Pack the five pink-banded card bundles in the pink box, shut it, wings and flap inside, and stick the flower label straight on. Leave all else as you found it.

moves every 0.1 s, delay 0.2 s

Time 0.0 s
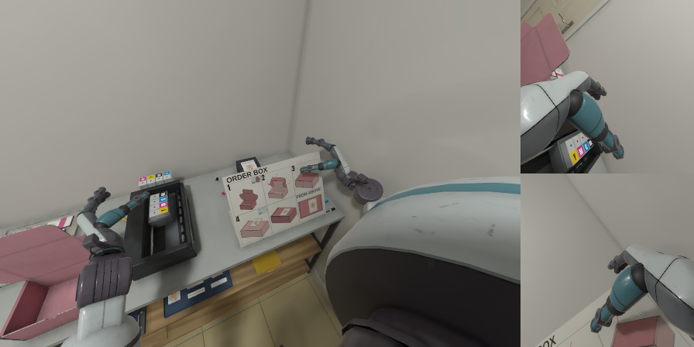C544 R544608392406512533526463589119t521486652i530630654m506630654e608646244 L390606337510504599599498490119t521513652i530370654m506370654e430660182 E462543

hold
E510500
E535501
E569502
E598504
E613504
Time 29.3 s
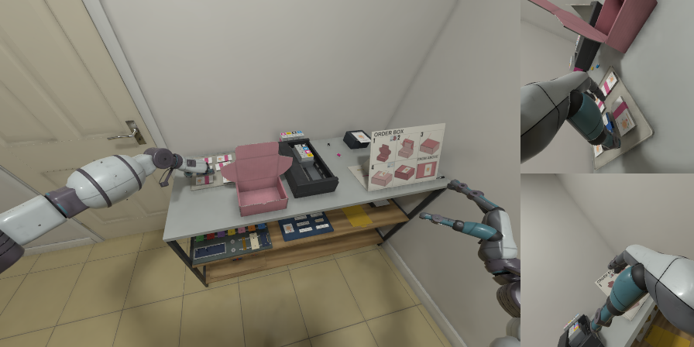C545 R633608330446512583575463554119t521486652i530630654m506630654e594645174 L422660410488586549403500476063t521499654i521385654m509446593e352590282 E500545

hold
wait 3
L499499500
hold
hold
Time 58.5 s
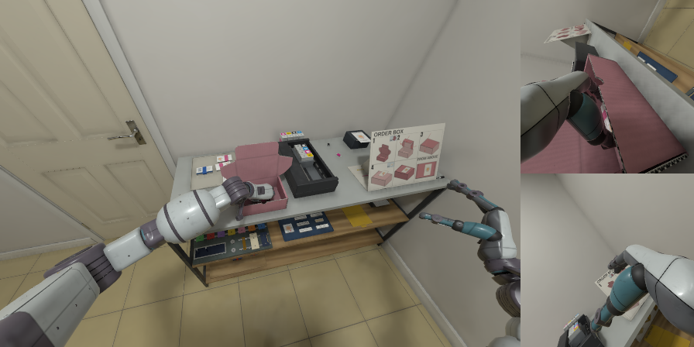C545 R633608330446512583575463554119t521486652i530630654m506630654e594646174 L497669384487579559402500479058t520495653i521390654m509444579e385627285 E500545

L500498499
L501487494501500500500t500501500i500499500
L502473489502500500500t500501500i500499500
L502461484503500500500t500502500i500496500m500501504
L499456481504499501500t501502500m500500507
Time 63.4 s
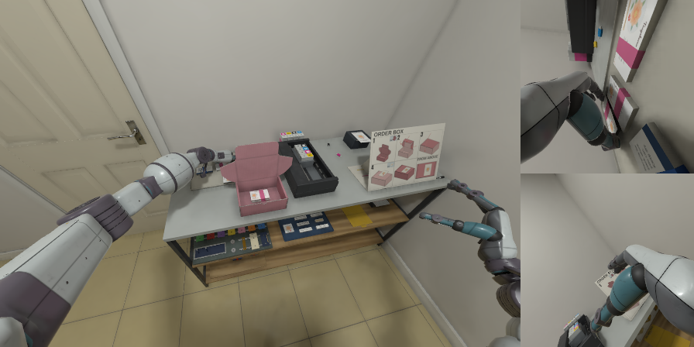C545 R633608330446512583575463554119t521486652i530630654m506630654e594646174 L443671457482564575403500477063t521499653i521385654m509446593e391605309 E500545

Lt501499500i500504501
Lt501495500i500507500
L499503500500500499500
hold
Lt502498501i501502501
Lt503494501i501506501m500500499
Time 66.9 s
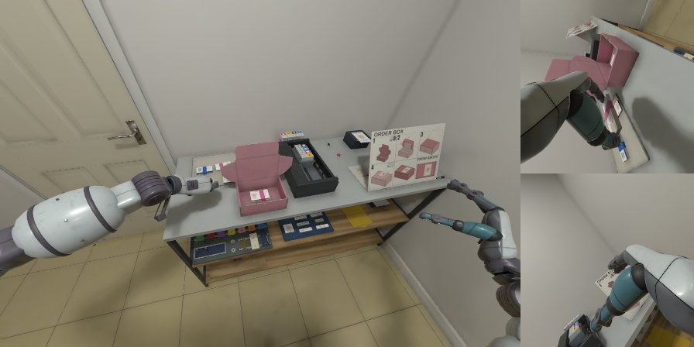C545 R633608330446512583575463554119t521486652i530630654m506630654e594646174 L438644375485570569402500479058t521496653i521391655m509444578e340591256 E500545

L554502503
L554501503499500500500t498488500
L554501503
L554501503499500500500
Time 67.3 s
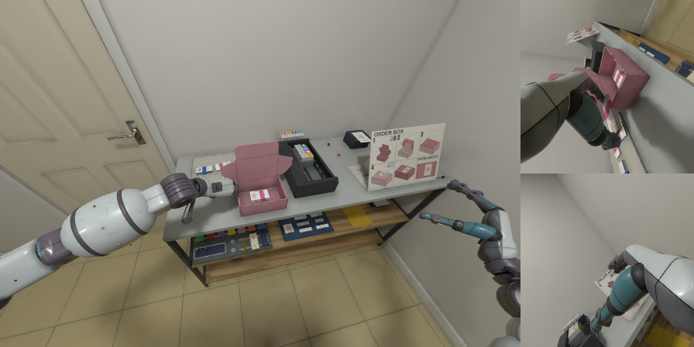C545 R633608330446512583575463554119t521486652i530630654m506630654e594645174 L461645373485572568402500479058t521496653i521391655m509444578e352606265 E500545

L554502502e542524528
L553501502t501488500
L544501502
L533502501499500499500
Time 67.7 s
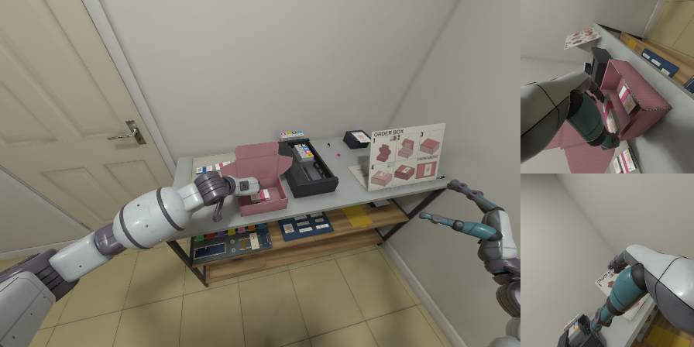C545 R633608330446512583575463554119t521486652i530630654m506630654e594645174 L485645375485573567402500479058t519496653i521391655m509444578e370618278 E500545

L518500500
hold
L499500500
hold
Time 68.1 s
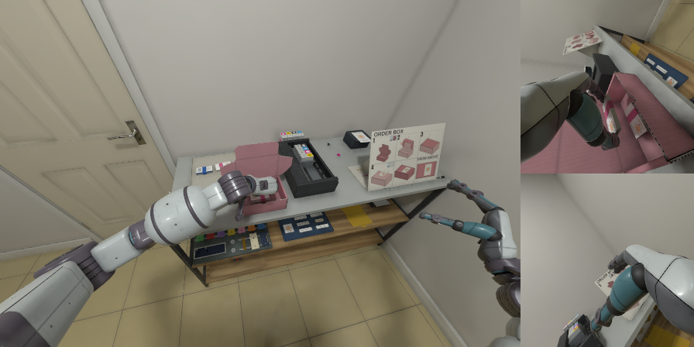C545 R633608330446512583575463554119t521486652i530630654m506630654e593646174 L499646375485574566402500478058t520496653i521391655m509444578e382624285 E500545

L500502501
L499513507499501500500
L497527514498501500500
L496537519497500500500
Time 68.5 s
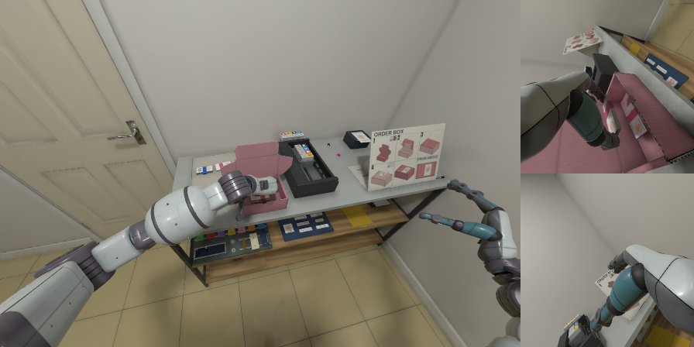C545 R633608330446512583575463554119t521486652i530630654m506630654e594646174 L500646376486574566402500479058t520496653i521391655m509444578e382624285 E500545

L496541520497500499500
L497534514498500499500
L498524506
L499511501
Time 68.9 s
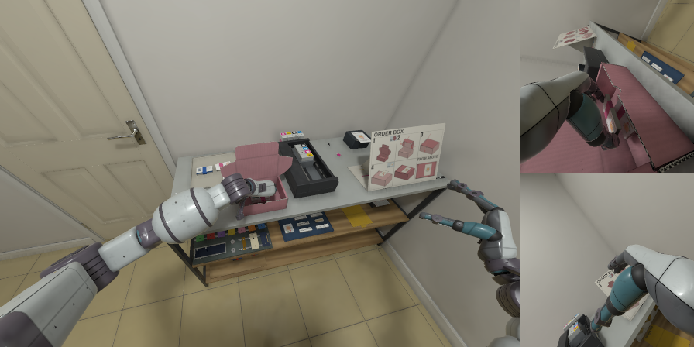C545 R633608330446513583575463554119t521486652i530630654m506630654e594645174 L498661383486576563402500479058t520496653i521391655m509444578e384626285 E500545

L499504499
Lt502488501i501511500
L500501500
Lt502491501i501508501
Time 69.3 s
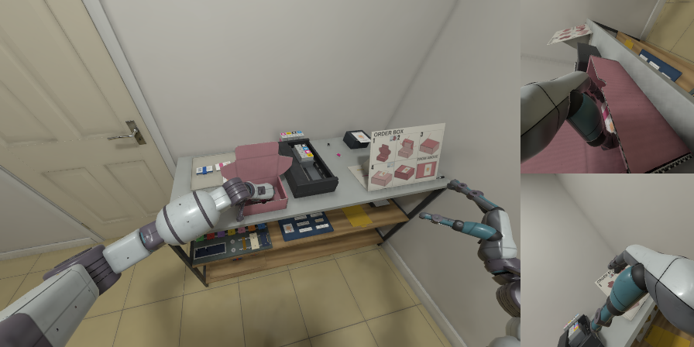C545 R633608330446512583575463554119t521486652i530630654m506630654e594646174 L498667385487577563402500479058t520496653i521391655m509444578e385627284 E500545

Lt500497500i500503500
L500500500t500500499i500499500
Lt500501500
L500497500t500501500
L501487495t500501500i500499500
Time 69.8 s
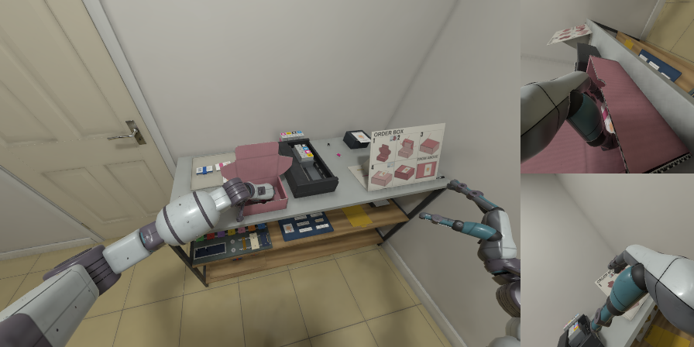C545 R633608330446512583575463554119t521486652i530630654m506630654e594646174 L498667384486577563402500479060t519497652i520389654m509444578e385627284 E500545

L502474489501500500500t500503500i500497500
L501463484503500501500t501503500i501496500m500501504
L497458482503500501500t502502500m500500507
L483464483502500501500t502500500m500500507
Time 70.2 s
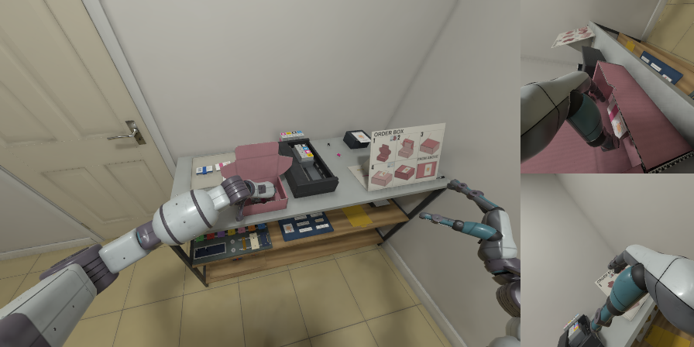C545 R633608330446512583575463554119t521486652i530630654m506630654e594646174 L498661382487576563402500479062t519498653i520388654m509444578e384626283 E500545

L467475485502500501500m500500508
L455487489m500500507
L449494493501500500500m499501506
L448498494t500499500
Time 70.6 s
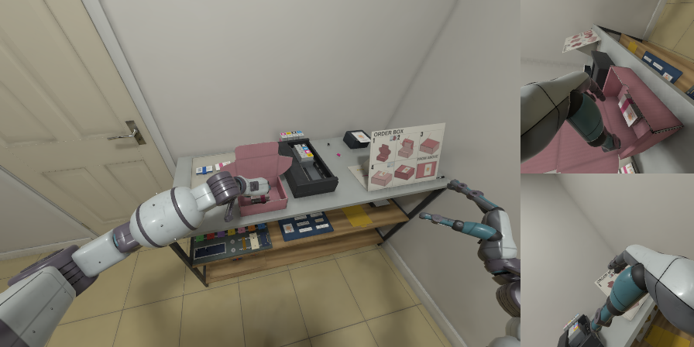C545 R633608330446512583575463554119t521486652i530630654m506630654e593646174 L488645374486573567402500479064t521500653i521385654m509445588e375621281 E500545

L448499494
L449499494501500500500m500500501
L449498495
L449499497e466461474
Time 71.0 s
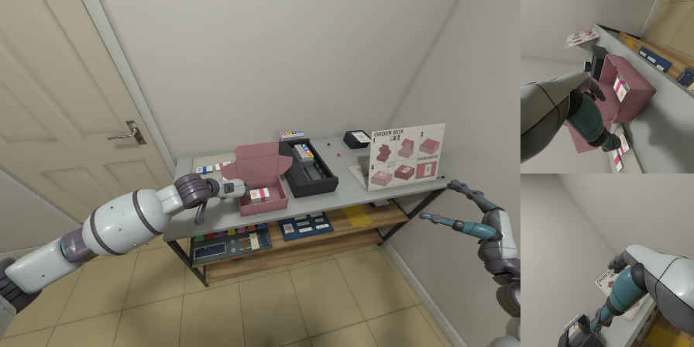C545 R633608330446512583575463554119t521486652i530630654m506630654e594646174 L466644371486572568402500479063t521499653i521385654m508446592e357610269 E500545

L449500501501501501500e470461478
L454502514e479469487
L461506527501501500500
L471505540502501500500
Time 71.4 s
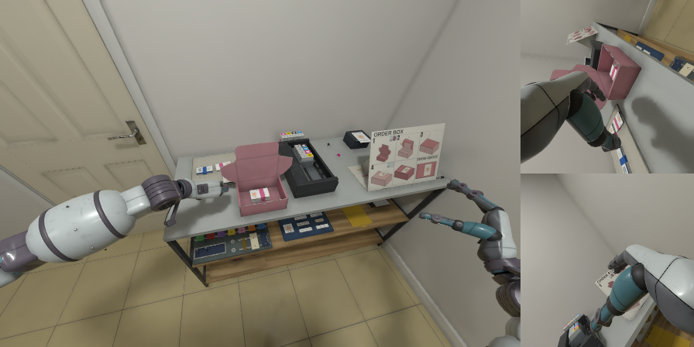C545 R633608330446512583575463554119t521486652i530630654m506630654e594646174 L447644371486571569402500480063t521499653i521385654m508446593e342594257 E500545

L479508546501502500500
L485508548501502500500
L487507549502501501500
L493510548501502502500
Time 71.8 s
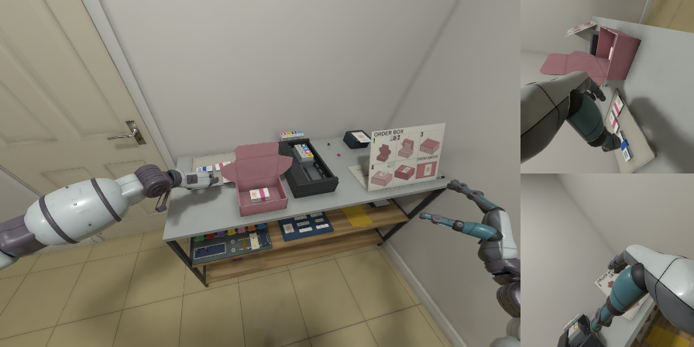C545 R633608330446512583575463554119t521486652i530630654m506630654e594645174 L433646386487570571402500482063t521499653i521385654m508446593e341589260 E500545

L501511548500503503500
L513513545499503504500
L525514541499503505500
L532515537498503506500
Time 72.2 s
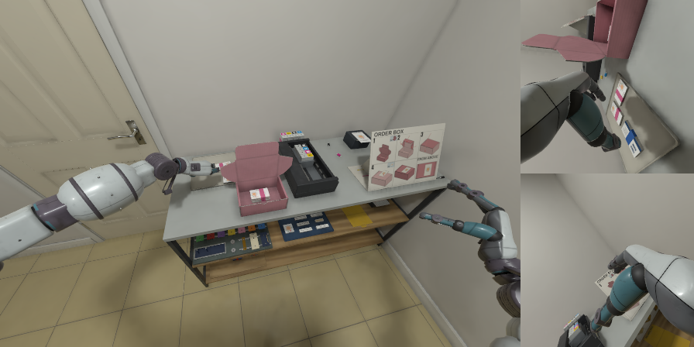C545 R633608330446512583575463554119t521486652i530630654m506630654e594645174 L430650407488568572401498486063t521499653i521385654m508446593e348590275 E500545

L535514533497503506500
L531512526497503505500
L523508519498502504500
L512505510
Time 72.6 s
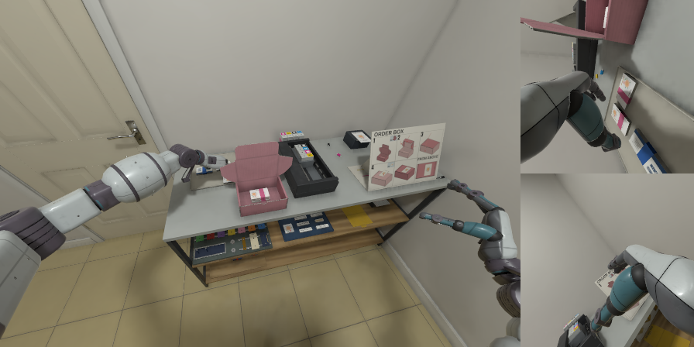C545 R633608330446512583575463554119t521486652i530630654m506630654e594645173 L444657425486570570401489492063t521499653i521385654m508446593e363595292 E500545

L504502503500500501500
hold
L501499499
L501502499
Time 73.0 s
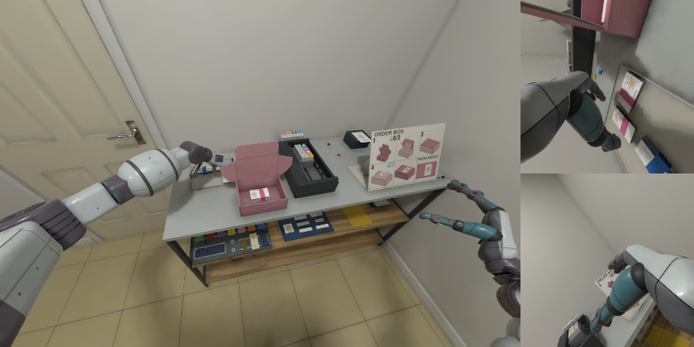C545 R633608330446512583575463554119t521486652i530630654m506630654e594645173 L448659429485570569401486493063t521499653i521385654m508446593e370597299 E500545

L501512498
L500522497e503506498
L500524497e503507498
L499517499501500500500e502505498
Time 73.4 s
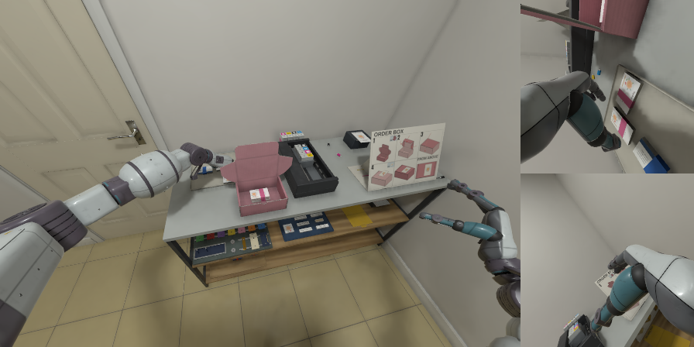C545 R633608330446512583575463554119t521486652i530630654m506630654e594645174 L448661429485570569401486493063t521499653i521385654m508446593e371598298 E500545

L493511498
L486504497
L481501496
L480501495
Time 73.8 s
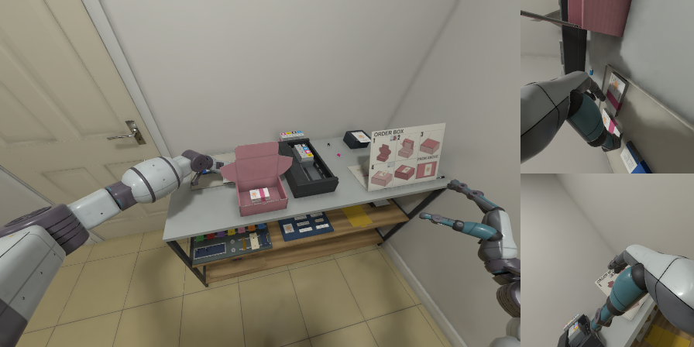C545 R633608330446512583575463554119t521486652i530630654m506630654e594645173 L447669428485570570401486493063t521499653i521385654m508446593e371600297 E500545

L479500496
L480500496
L480500496t500500501
L480500495
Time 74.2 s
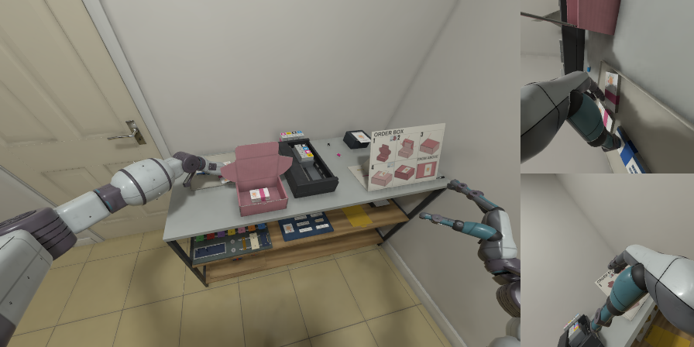C545 R633608330446512583575463554119t521486652i530630654m506630654e594646174 L438669426485570570401486493063t521499653i521385654m508446593e367599294 E500545

L480500495
L479500495
L480500494i500501501
L481500493
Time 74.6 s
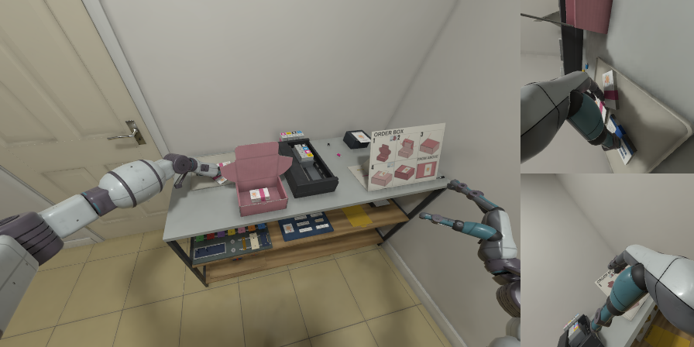C545 R633608330446512583575463554119t521486652i530630654m506630654e594646174 L429669424485570570401486493063t521499654i521385654m508446593e362597290 E500545

L481500492
L481501491
L482501490
L485500489i501501500
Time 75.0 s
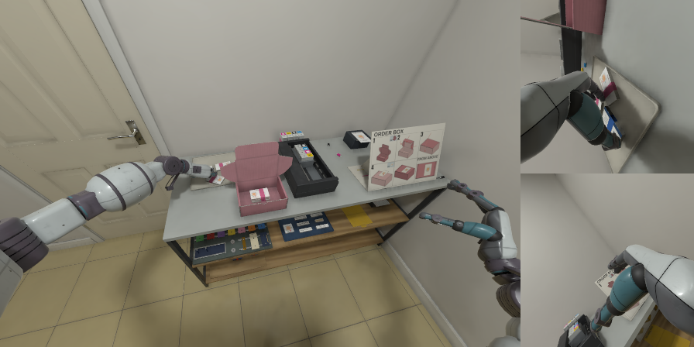C545 R633608330446512583575463554119t521486652i530630654m506630654e594646174 L421669421485570570401486493063t521499654i521385655m508446593e358596285 E500545

L487499488e489492490
L491496488
L500486492501499499500
L512479495502498497500i500499500
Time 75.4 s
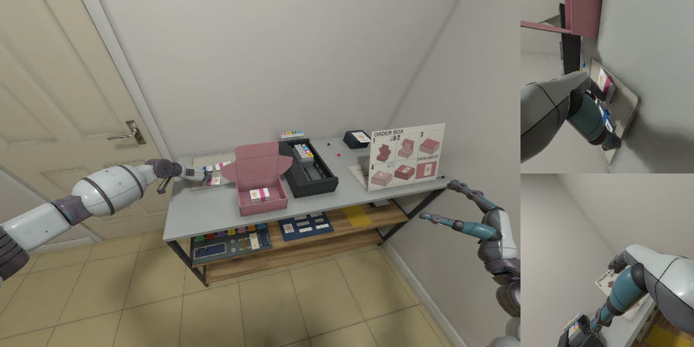C545 R633608330446512583575463554119t521486652i530630654m506630654e594646174 L414669416485570570401486492063t521499654i521386655m508446593e353594280 E500545

L527483492504496495500
L539493485506494493500
L540498483506495493500
L531497488505496494500
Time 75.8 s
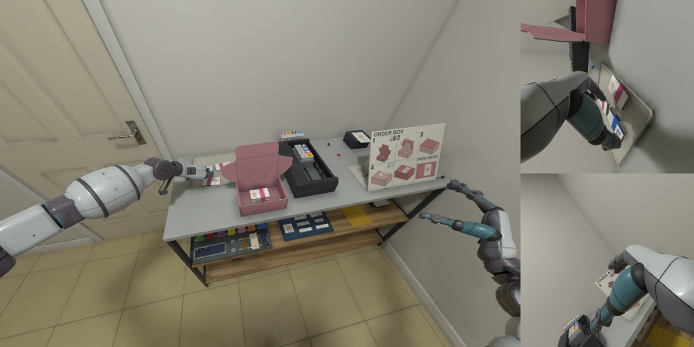C545 R633608330446512583575463554119t521486652i530630654m506630654e594646174 L421662412485568572401492487063t521499654i522385655m508446593e350592277 E500545

L516498494
hold
L500500500501500499500
hold
